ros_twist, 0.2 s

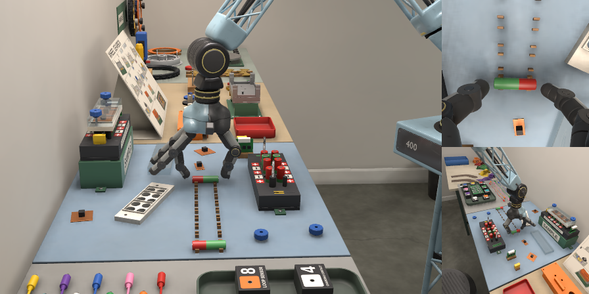R 591 -295 35, 2 -1 -100, 94 -35 3, 74, tips 0 -50 176, 30 123 159, 0 48 178, -30 125 157. Camera 1043 862 558, -37 -86 -35, -92 39 0

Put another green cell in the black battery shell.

twist: {linear: {x: 0.000, y: 0.001, z: -0.035}, angular: {x: 0.00, y: 0.00, z: 0.02}}
gripper: {position: 0.074}
thumb: {thumb_x: 0.000, thumb_y: 0.006, thumb_z: 0.000}
index: {index_x: 0.000, index_y: 0.000, index_z: 0.000}
middle: {middle_x: 0.000, middle_y: -0.006, middle_z: 0.000}
ring: {ring_x: 0.000, ring_y: 0.000, ring_z: 0.000}
